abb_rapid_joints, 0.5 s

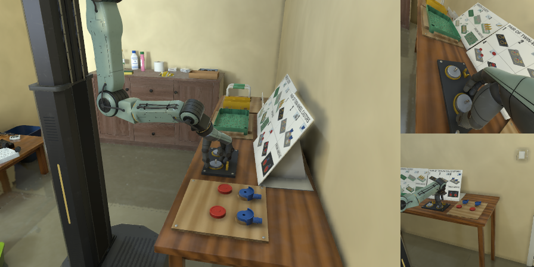R joints 19 -7 106 32 -79 -60, 472 -14 834, 0 0 -100, 76 65 0, 59, tips 19 17 149, 31 94 150, 8 97 150, -14 49 74. Torso joints 745. Base. Camera 515 -1022 1363, -10 92 -38, 99 11 1
MoveAbsJ [19.1,-7.3,105.8,31.8,-79.2,-60.0], vmax, fine, tool0;
g_MoveTo 59.2;
Set_thumb [18.7,17.2,148.8];
Set_index [31.0,94.4,149.9];
Set_middle [8.2,96.6,149.8];
Set_ring [-13.7,49.1,73.7];
Set_torso [745.0];
Set_base [0.0,0.0,0.0];

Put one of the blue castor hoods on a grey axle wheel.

MoveAbsJ [19.4,-6.9,108.9,31.6,-82.3,-58.4], vmax, fine, tool0;
g_MoveTo 60.7;
Set_thumb [19.8,16.2,148.8];
Set_index [31.0,95.3,149.9];
Set_middle [8.2,96.4,149.8];
Set_ring [-13.7,48.1,79.8];
